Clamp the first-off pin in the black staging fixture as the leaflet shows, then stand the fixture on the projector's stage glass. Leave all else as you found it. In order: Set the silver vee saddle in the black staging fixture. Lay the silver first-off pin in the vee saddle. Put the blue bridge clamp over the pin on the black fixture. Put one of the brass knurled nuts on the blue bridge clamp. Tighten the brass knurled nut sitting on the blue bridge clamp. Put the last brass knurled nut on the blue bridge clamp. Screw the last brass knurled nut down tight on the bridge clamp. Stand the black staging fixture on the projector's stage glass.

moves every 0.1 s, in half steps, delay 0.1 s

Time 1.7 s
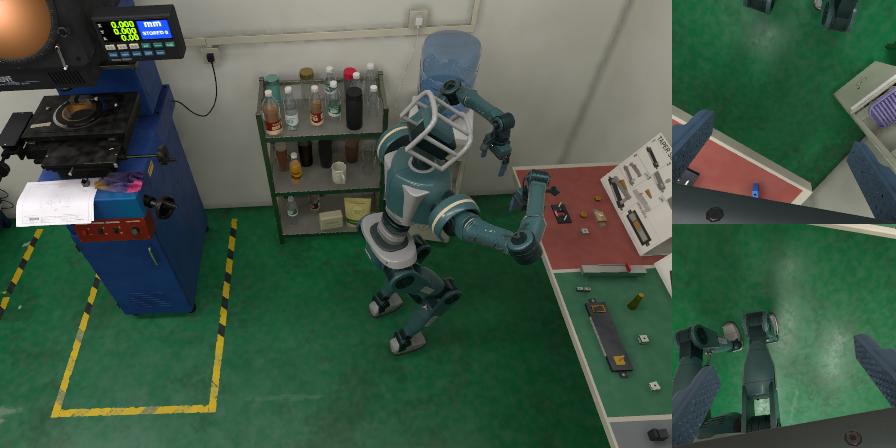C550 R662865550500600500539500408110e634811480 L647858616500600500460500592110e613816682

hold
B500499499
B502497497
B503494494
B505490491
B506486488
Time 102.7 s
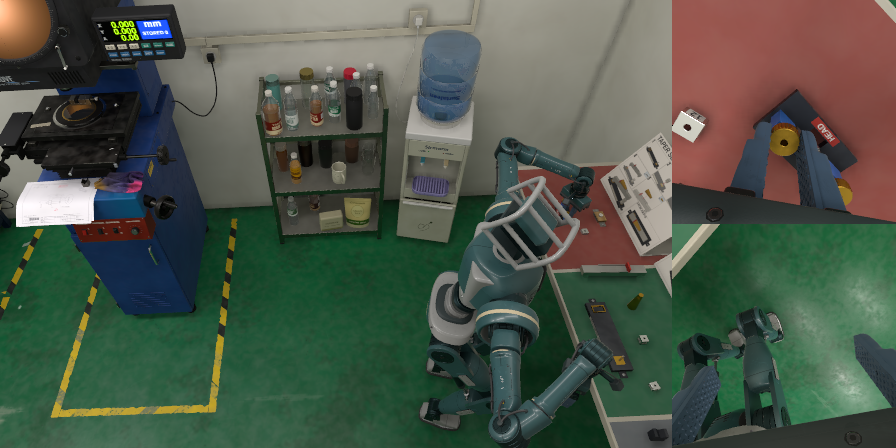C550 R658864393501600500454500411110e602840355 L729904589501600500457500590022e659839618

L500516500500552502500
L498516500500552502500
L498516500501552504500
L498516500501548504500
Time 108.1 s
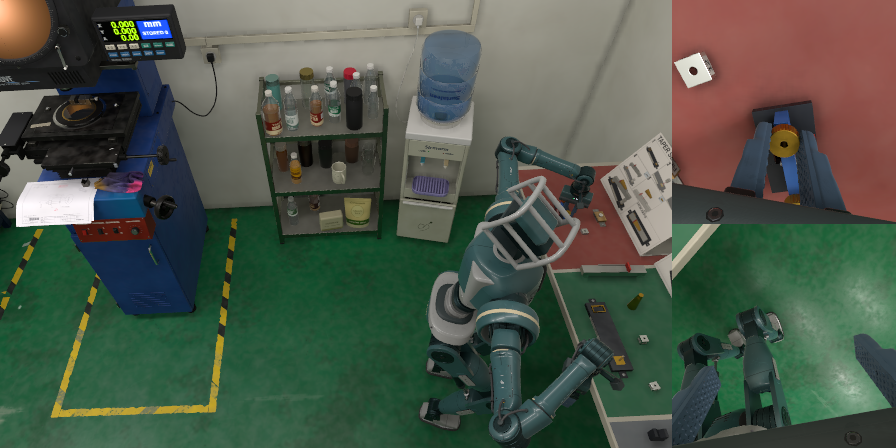C550 R658864394500600500454500411110e602840355 L729903589500600500412500547022e659838617

hold
hold
hold
L500498500
L500484500
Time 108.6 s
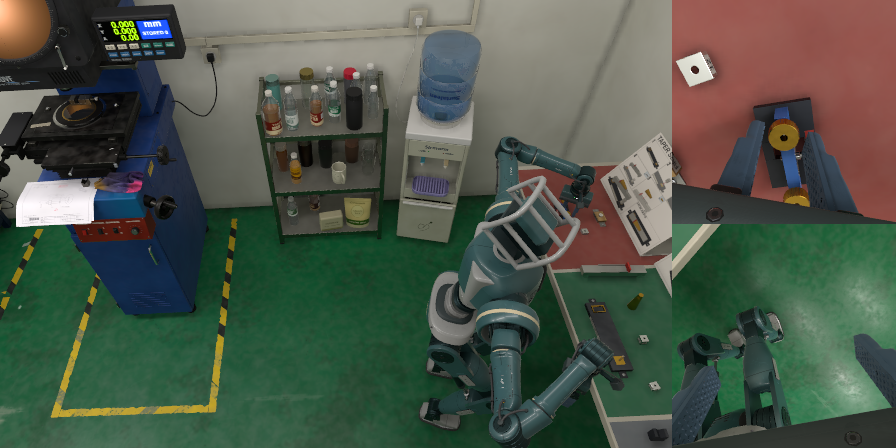C550 R658864394500600500454500411110e602840355 L729903589501600500412500547033e659838618

L500468500500500500540
L500456500500500500540
L500452500500492500540
L500468500500454500540
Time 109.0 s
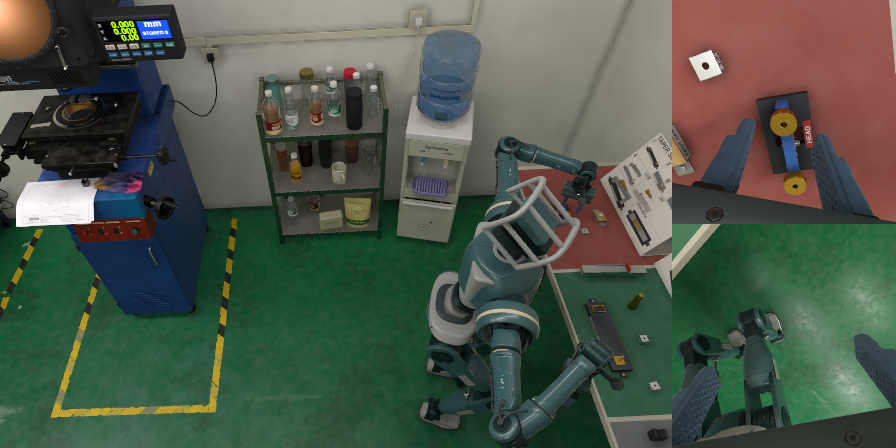C550 R658864394500600500454500411110e602840355 L729895589501600500411500546052e659838618

L500488500500412500540
L500500500500392500540
L500502500500388498536
L500502500500386498500e502504500
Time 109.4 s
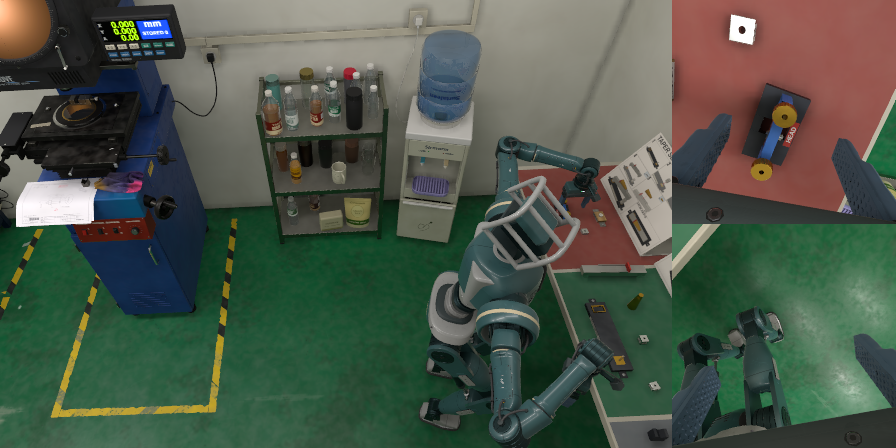C550 R658864394500600500454500411110e602840355 L729892589500600500401500485088e659837617

L500500500500386500500
L500500500500386500500
L498500500500394498500
L496500503501430490500
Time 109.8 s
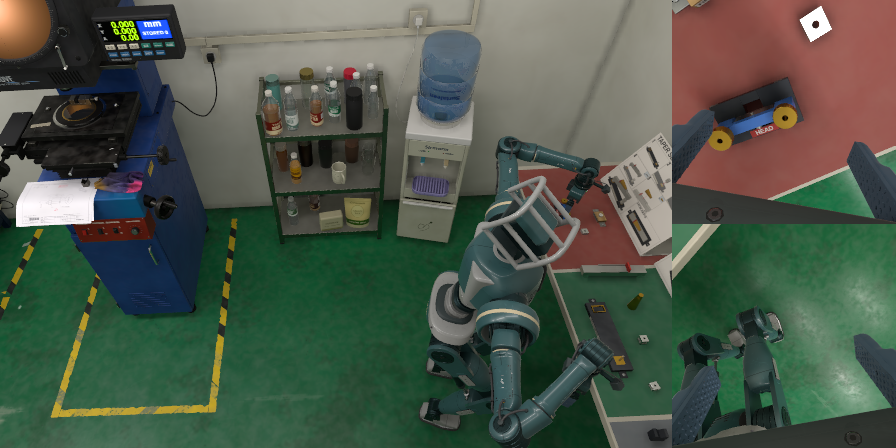C550 R658864394500600500454500411110e602840355 L729893589500600500444500417110e659838617

L495500507499468482500
L494500511500486474500
L490498514499488468500
L490498514497488466500
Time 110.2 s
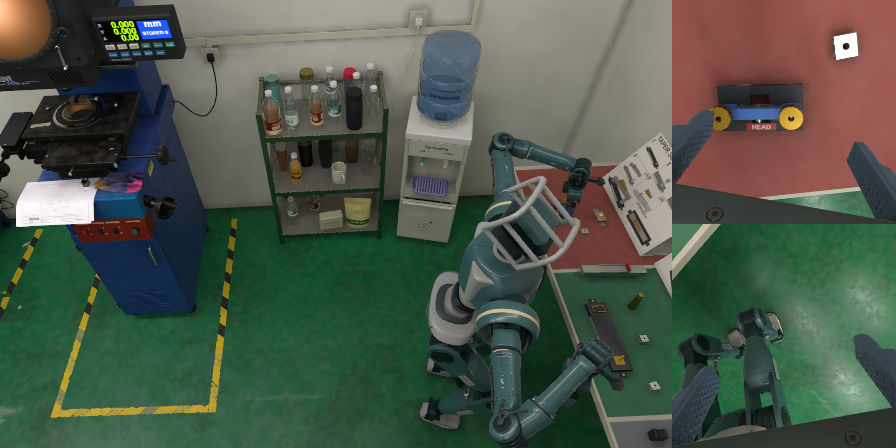C550 R658864394500600500454500411110e602840355 L728893591514599501468506405110e651832617

L490498516497488466500
L490498514495488466500
L492498513495488466500
L494500511495488464500
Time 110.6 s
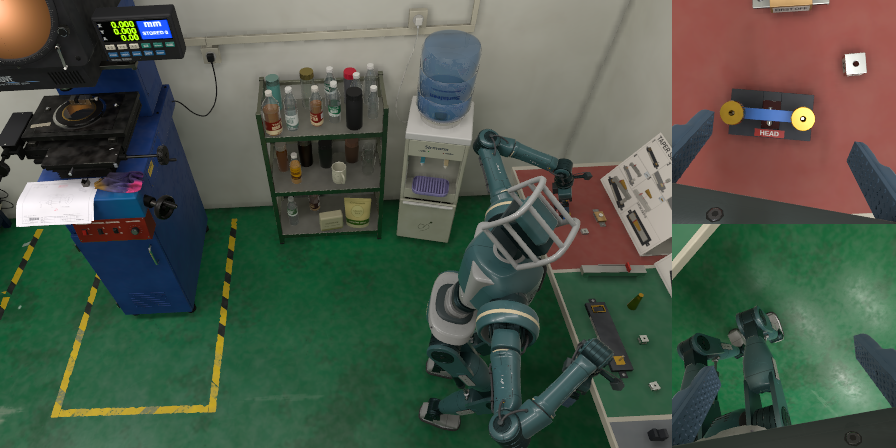C550 R658864394500600500454500411110e602840355 L726892594539592501479510403110e635826615

L496502511495488464500
L497504508493488465500e443512486
L499506506491488465500
L501508504491490467500
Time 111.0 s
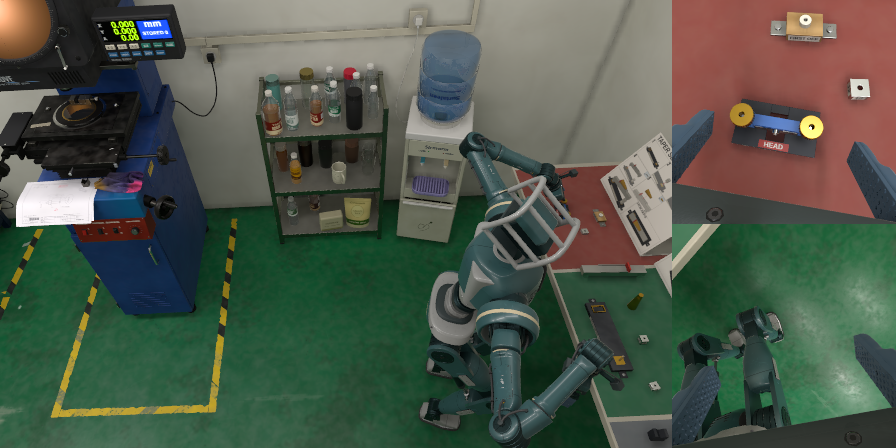C550 R658864394500600500454500411110e602840355 L725893597561579502491510401110e622825611

L501510504491490467500
L501510504491492465500
L502510502491492465500
L502510502492494471500
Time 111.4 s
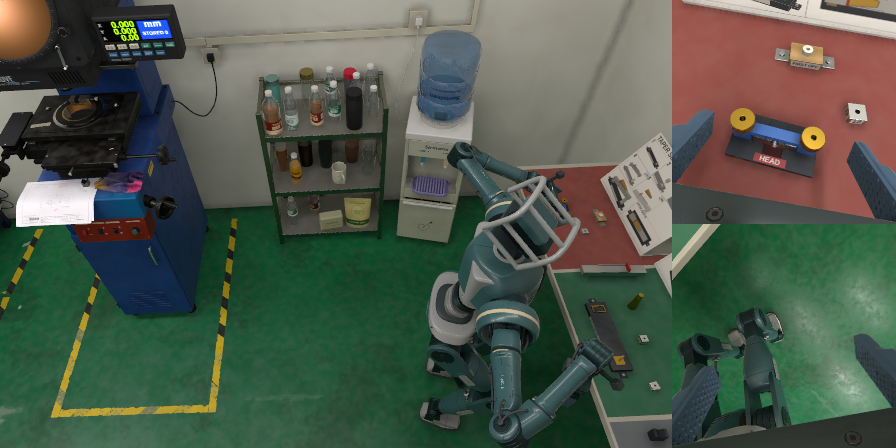C550 R658864394500600500454500411110e602840355 L725895598579561502500504400110e612835609

L502508500493496479500
L500506500496496488500
L500502500
L500500502500500500500
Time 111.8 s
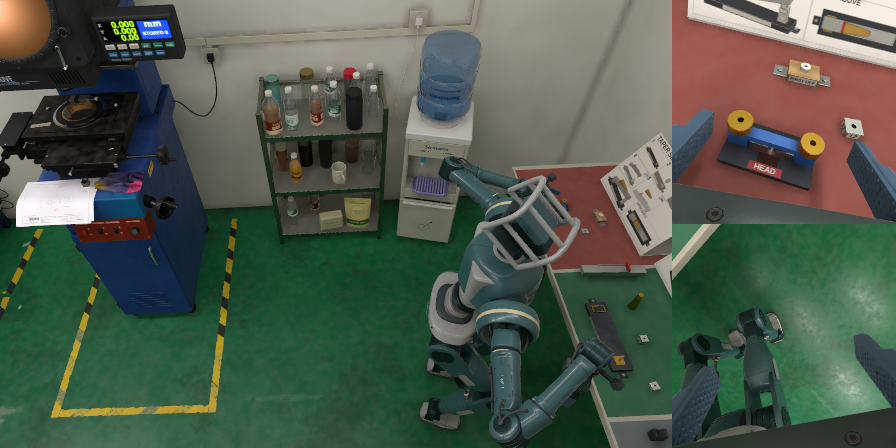C550 R658864394500600500454500411110e602840355 L725896598587550503503500400110e605850606

hold
hold
L503502506500514500500
L506500511500526500500
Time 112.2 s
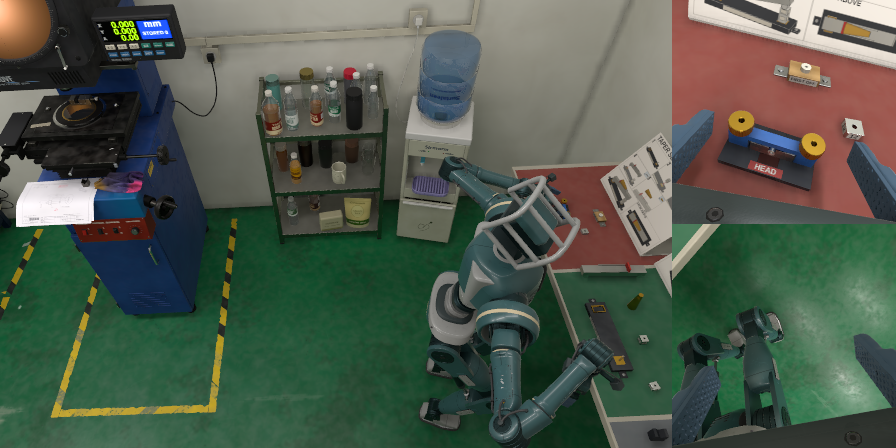C550 R658864394500600500454500411110e602840355 L725896598587550501502499400110e605850606

L505500509500520500500
hold
hold
hold
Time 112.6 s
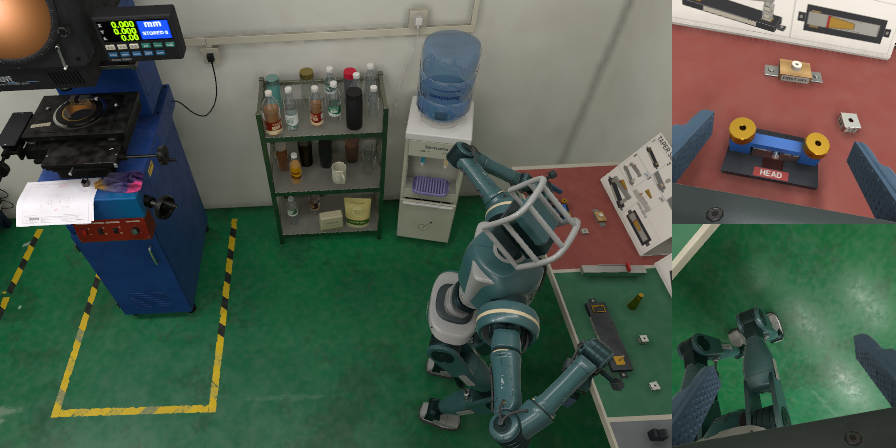C550 R658864394500600500454500411110e602840355 L726896599586550491490499400110e611835609

L506514499
L512528498
L516542500
L516548500
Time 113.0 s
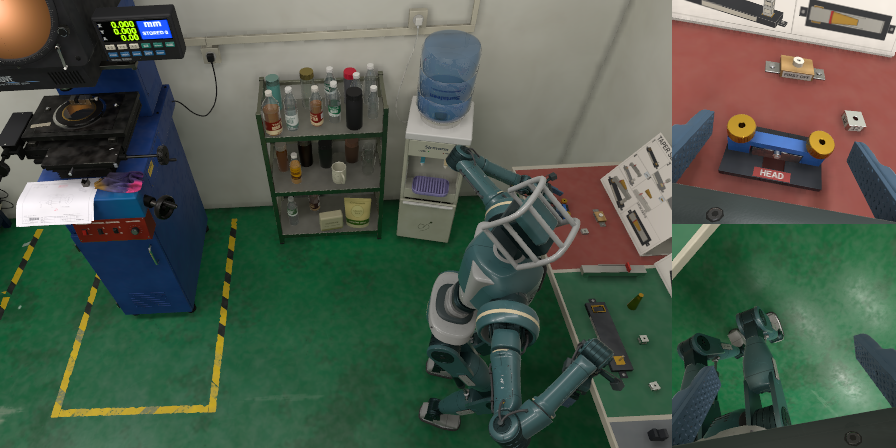C550 R658864394500600500454500411110e602840355 L728900599586550491490500400110e611840610

L516544498
L514534496
L510524499
L508516499
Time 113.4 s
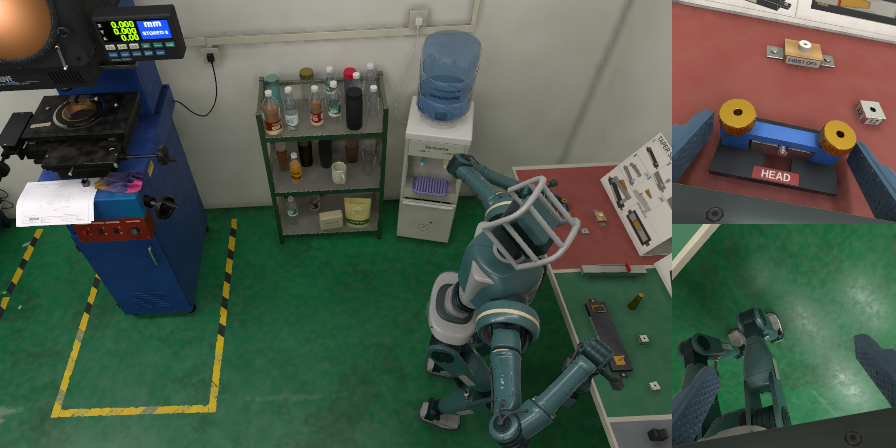C550 R658864394500600500454500411110e602840355 L731909599586550492490500400110e614851611

L504510499
L502508500
hold
L500502500
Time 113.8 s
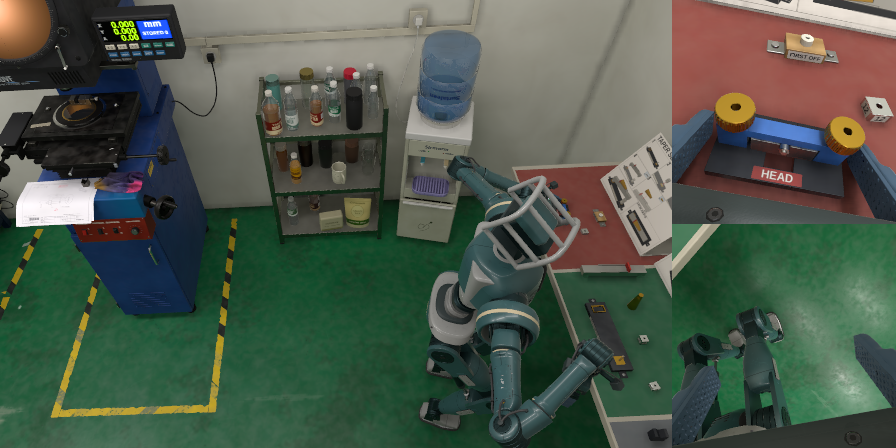C550 R658864394500600500454500411110e602840355 L732911599586550492491500400110e615855612

L500500500500500500470
L500500500
hold
hold
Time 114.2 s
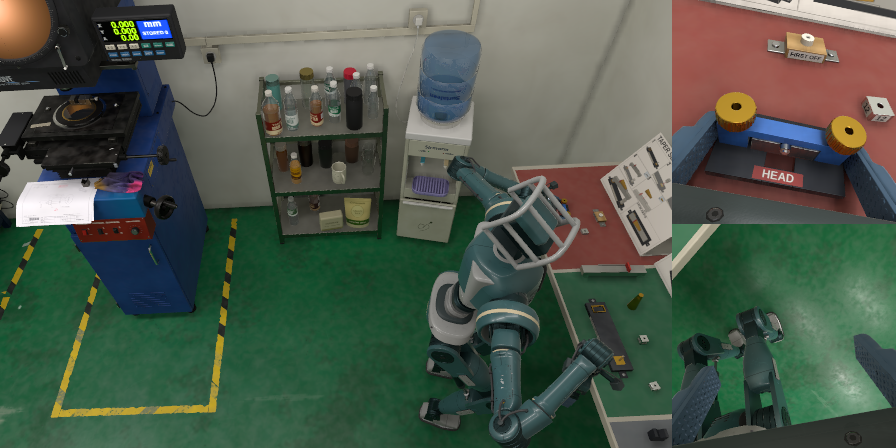C550 R658864394500600500454500411110e602840355 L732911599586550492491500400100e615855612

hold
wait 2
Le493510497
Le491522493
Le486530490
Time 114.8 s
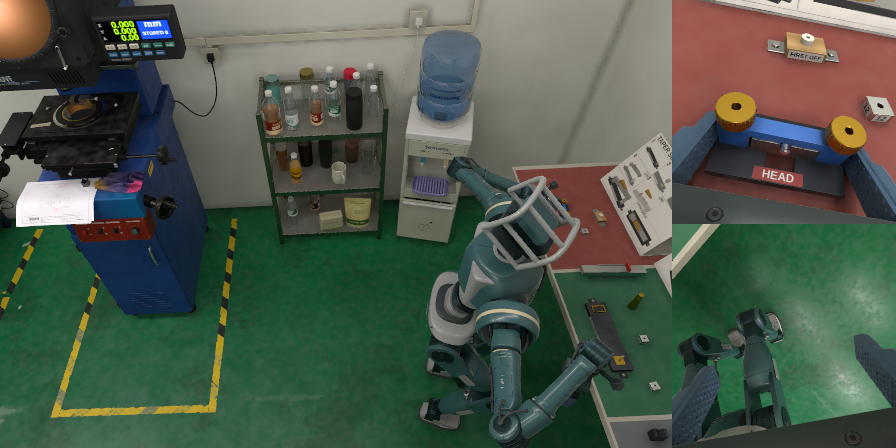C550 R658864394500600500454500411110e602840355 L732911599586550492491500400099e614856611

L500496500
L500486500
L500464500
L500436500
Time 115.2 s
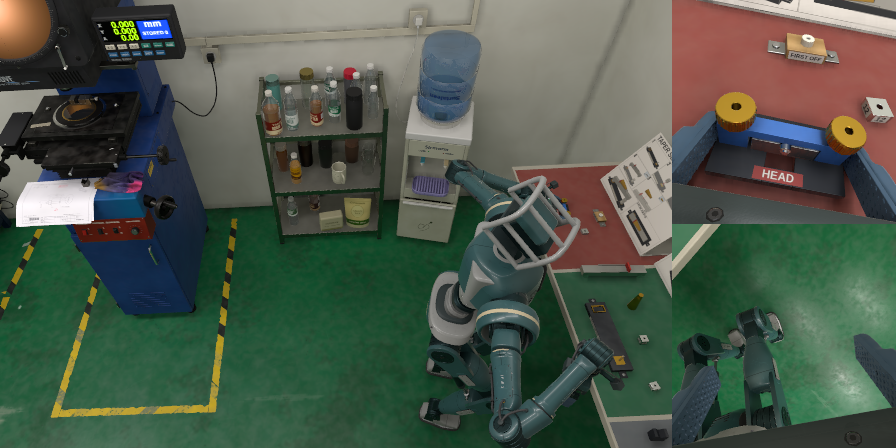C550 R658864394500600500454500411110e602840355 L732910599586551492491499400099e613859610

L500416500
L500410498
L502408498
L503406495
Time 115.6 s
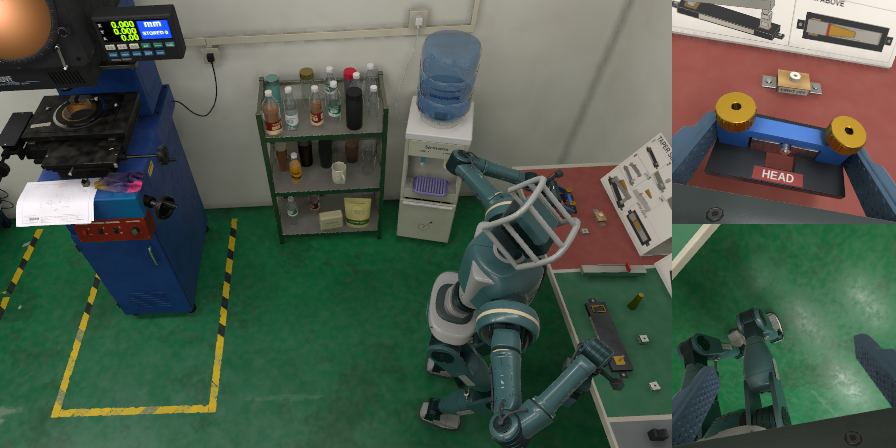C550 R658864394500600500454500411110e602840355 L732893598586551491491499400099e612846610

L507402493502498500500e495470493
L508398489502496500500e497500496
L512394486500494498500
L512394486500494498500
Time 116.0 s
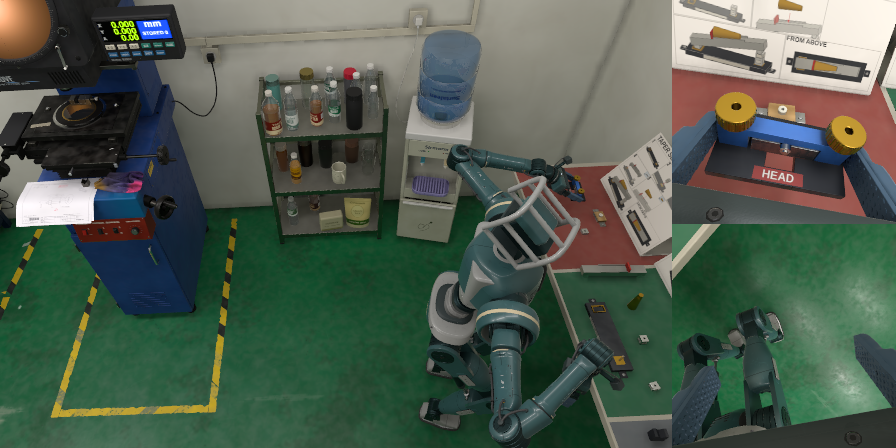C550 R658864394500600500454500411110e602840355 L733872596585551493493499400099e611839609

L514396484502496498500
L514396484502496498500
L514394484502494498500
L516392484502494498500e543484516
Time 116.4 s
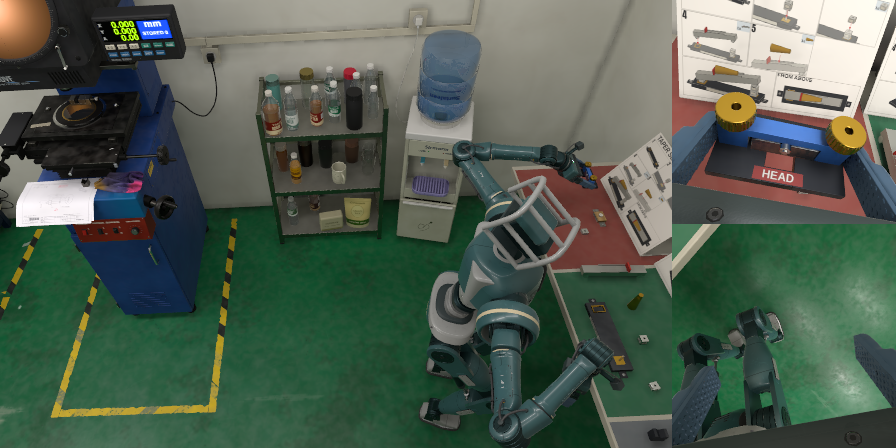C550 R658864394500600500454500411110e602840355 L736850593586551496496499400099e615835611

L516394484502496498500e551486517
L516392484500496498500
L514392482500494498500
L514392482501494496500
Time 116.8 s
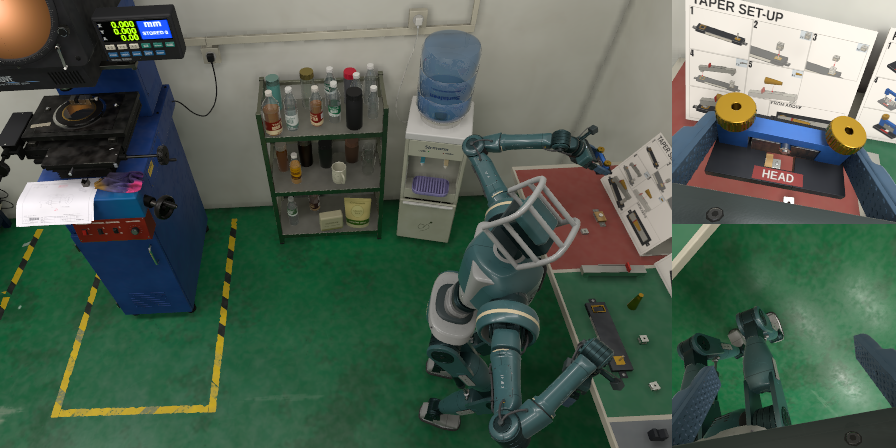C550 R658864394500600500454500411110e602840355 L739828589586552500500499400099e625831614

L514392482501496496500
L514390482502496498500
L513390480502494498500
L513392478
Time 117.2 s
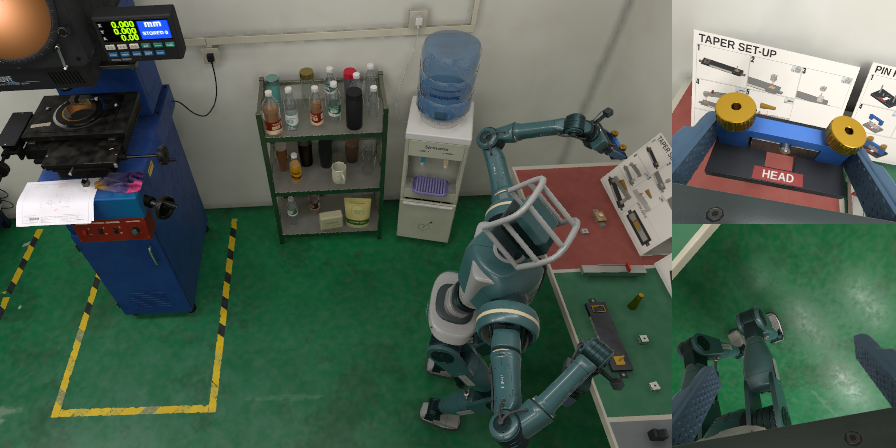C550 R658864394500600500454500411110e602840355 L742806586585552503504499400099e638822614

L511390478501496496500
L511392480501496496500
L511400478499496496500
L509416480
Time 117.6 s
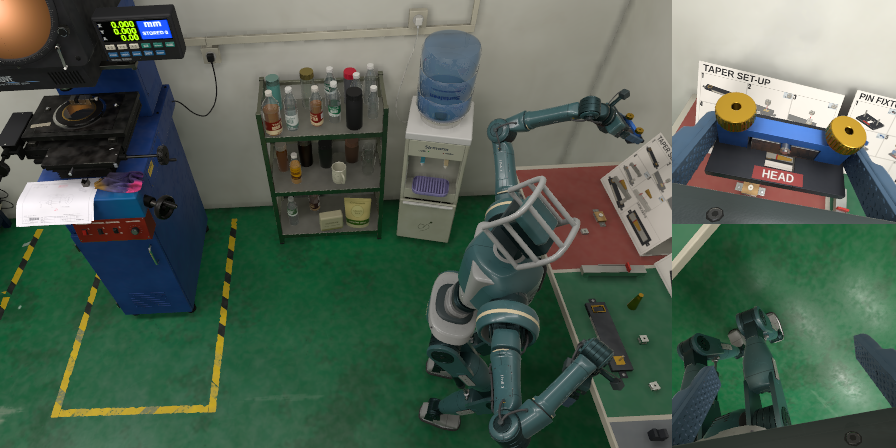C550 R658864394500600500454500411110e602840355 L744784582586551506508500400099e643804605

L506444489502498498500
L501474496
hold
hold
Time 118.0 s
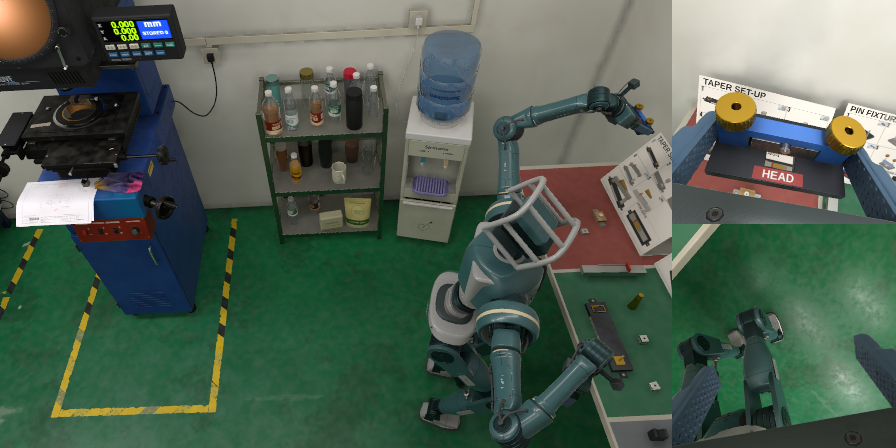C550 R658864394500600500454500411110e602840355 L746775580586551508509500400099e645795598

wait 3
B498500501
B494500503
B490500505
B486500508
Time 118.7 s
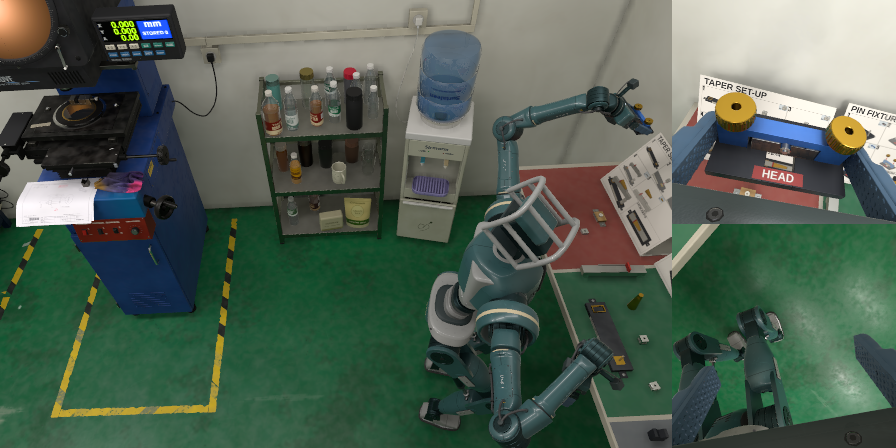C550 R658864394500600500454500411110e601840355 L745775581586551508509500400099e644795598

L498498500 B482500510
L498498500500500498500 B477500512
B473500514
B469499516
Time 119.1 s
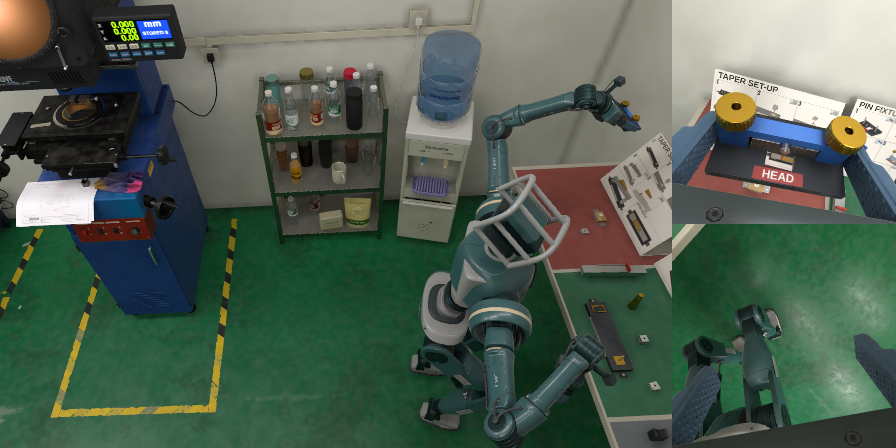C550 R653864397500600500457500410110e598840357 L735776586586550510512500401099e634795601

B466499518
B463499520
B459500522
B455500523
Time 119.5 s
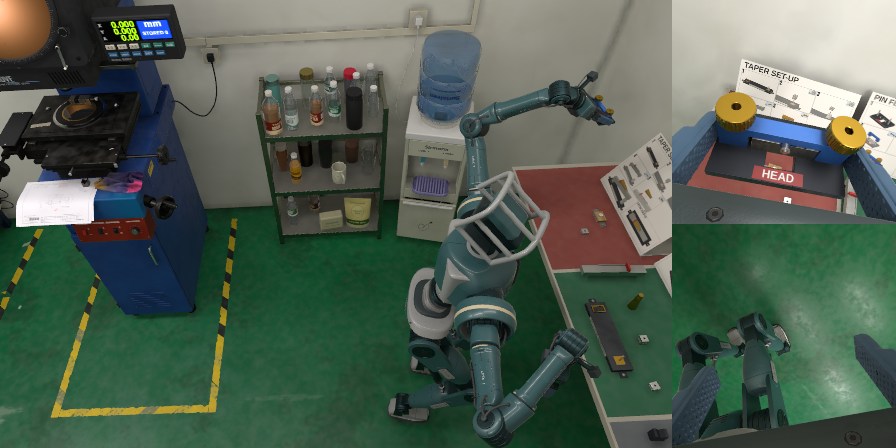C550 R644864402500600500461500408110e591840359 L716775595585550515517500402099e614795605

B452499525
B449498527
B446498529
B442499530
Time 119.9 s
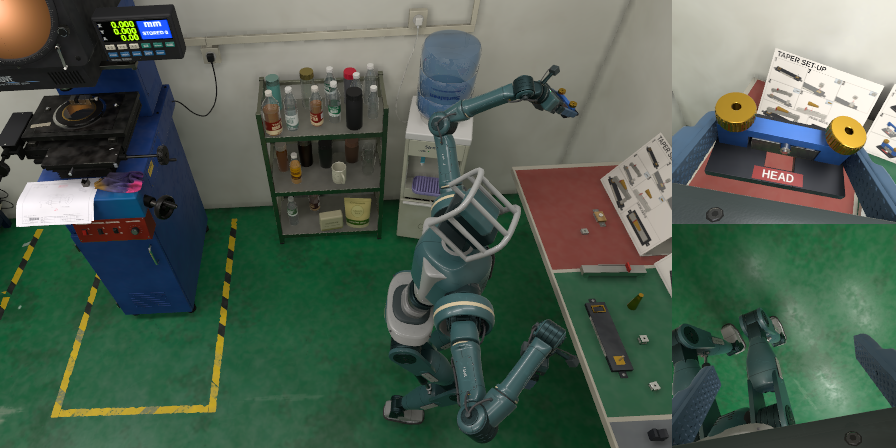C550 R631864409500600500468500405110e581840362 L688775606584550521525500403099e585795608

B440499532
B438499533
B435498535
B432498536
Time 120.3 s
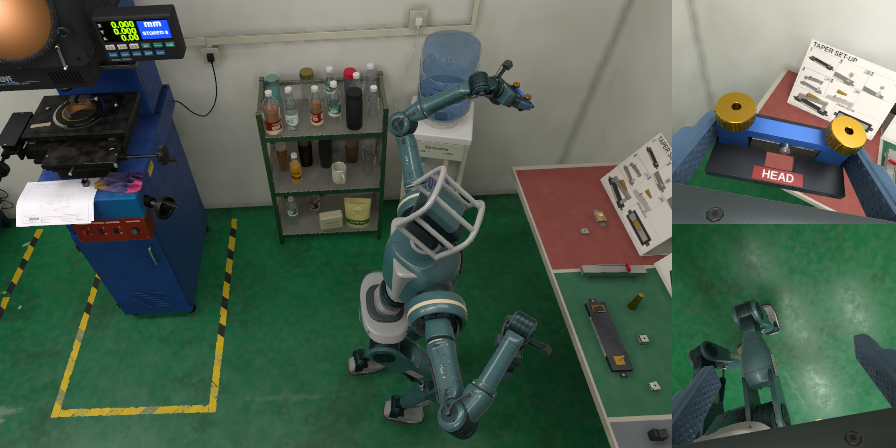C550 R614864415500600500477500403110e568840364 L651775618582550529534500406099e549795610

B431498536
B429498537
B428497538
B427497539
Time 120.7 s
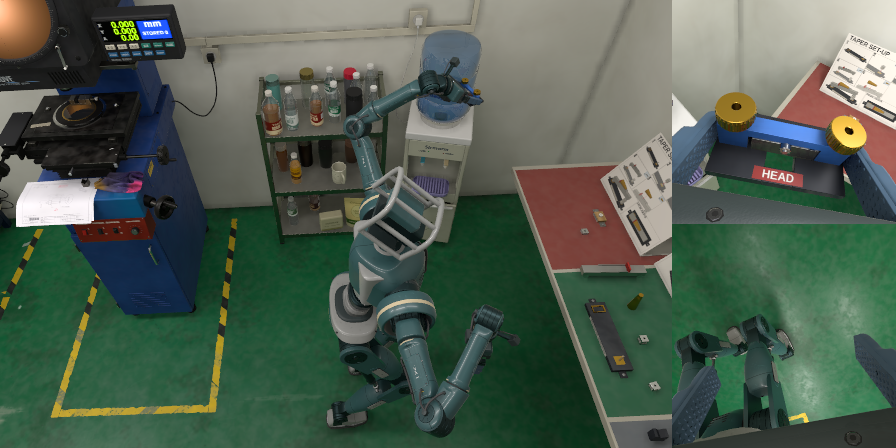C550 R592864421500600500488500401110e553840365 L608775626578550538544500410099e508795607

B425497540
B424498540
B423498541
B423497541
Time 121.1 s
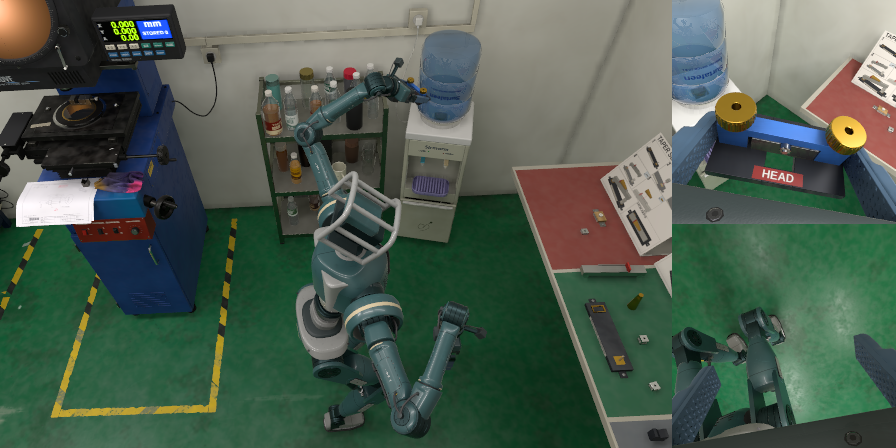C550 R570864424500600500500500400110e537840364 L561775630573550547554500416099e463795600

B423497541
B423497541
B423497541
B423497540
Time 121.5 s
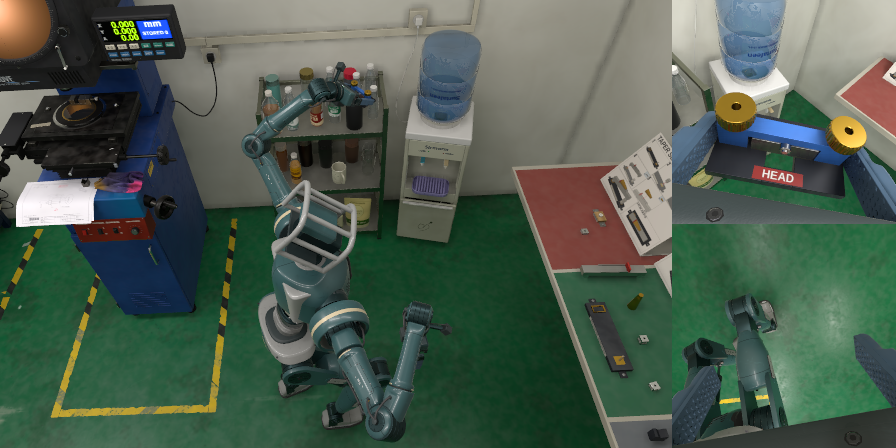C550 R545864425500600500512500401110e520840361 L512775628567550555564500423099e418795586

B424498540
B425498540
B426498539
B428498538
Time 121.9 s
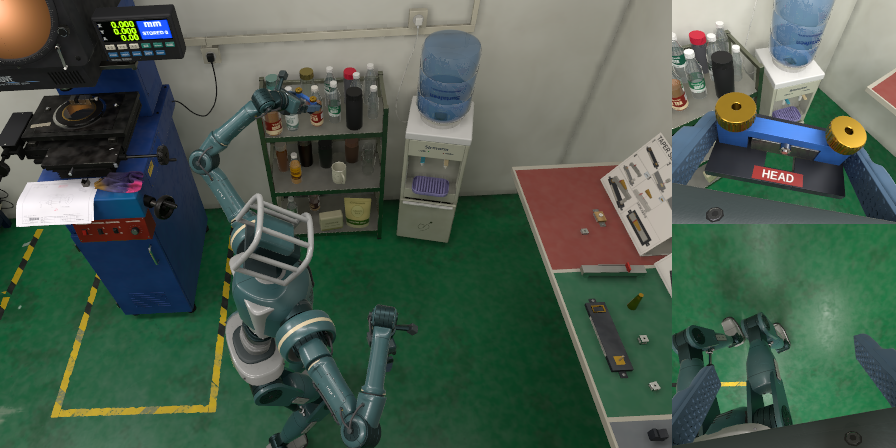C550 R521864423500600500524500403110e504840356 L463775621560550563573500431099e376795567

B429498538
B431497537
B433498535
B435498534
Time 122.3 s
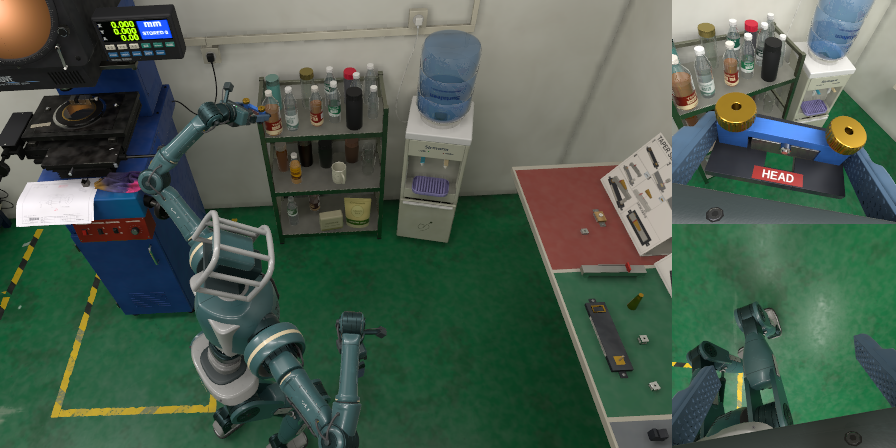C550 R500864418500600500535500406110e490840350 L419775608552550569580500440099e339795545

B437498533
B440498532
B442499531
B445499529
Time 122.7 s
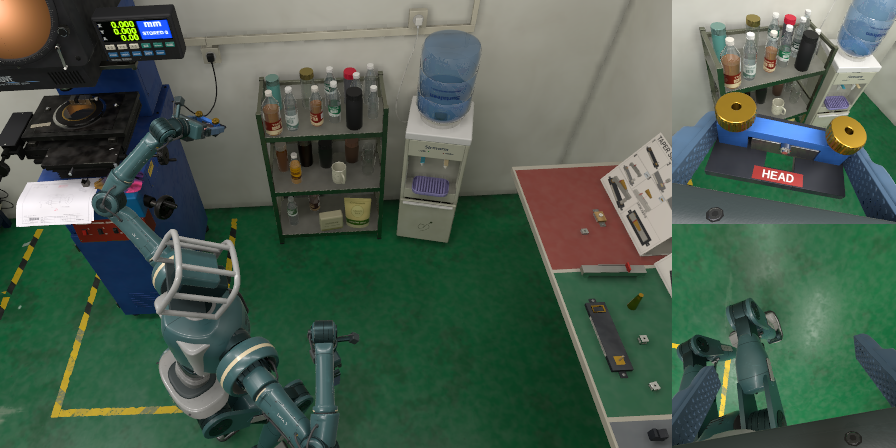C550 R481864412500600500544500410110e478840343 L382775593545550574586500448099e308795522

B448499527
B451499526
B455499524
B459499522
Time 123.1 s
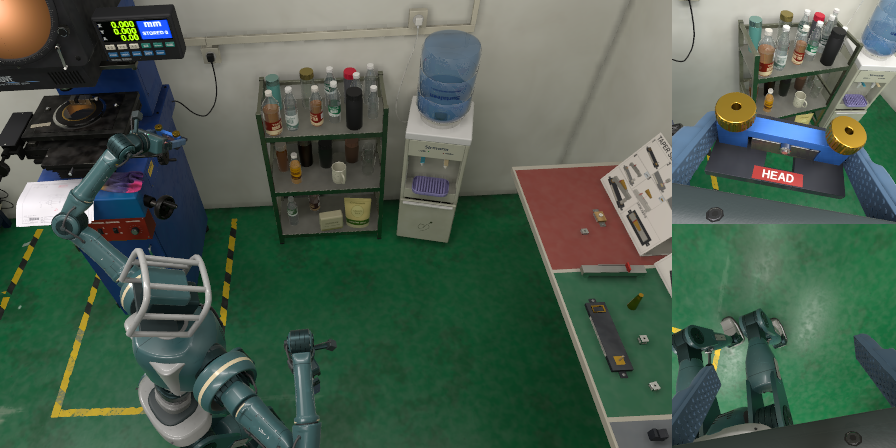C550 R466864405500600500551500414110e469840337 L352775577539550577590500456099e284795501

B462499520
B465500518
B469500516
B473500514
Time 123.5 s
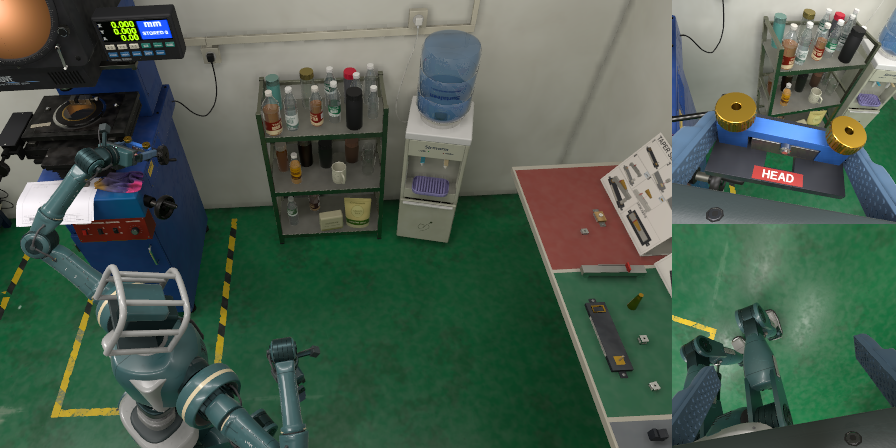C550 R455864400500600500556500417110e462840332 L331775565534550580592500461099e268795484

B478500512
B482500510
B485500508
B489500506
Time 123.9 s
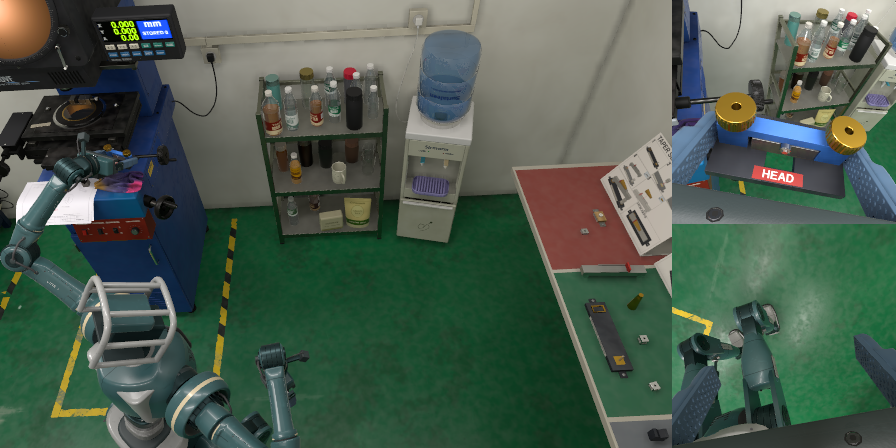C550 R448864396500600500559500420110e458840328 L319775556531550581593500465099e259795474

B494500504
hold
B502503502
B507507506
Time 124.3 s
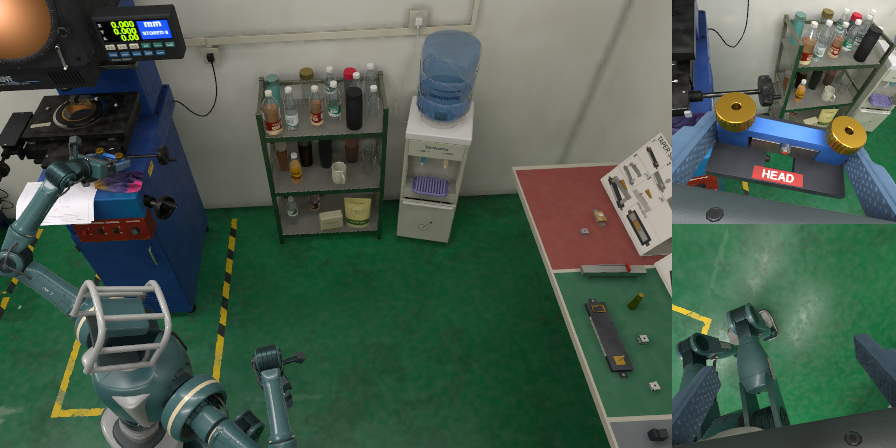C550 R447864395500600500561500420110e457840327 L315775554530550581594500466099e256795470

B513513511
B518518515
B521523519
B525527523
